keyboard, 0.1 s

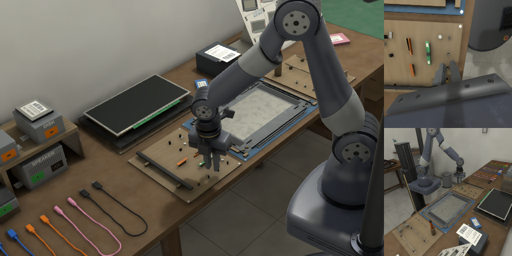R -10 973 1099, 3 100 5, 89 -1 -45, 14. Camera 1816, -4 60 80, 100 7 0

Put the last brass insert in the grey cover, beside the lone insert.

> a12 s12 k1 q1
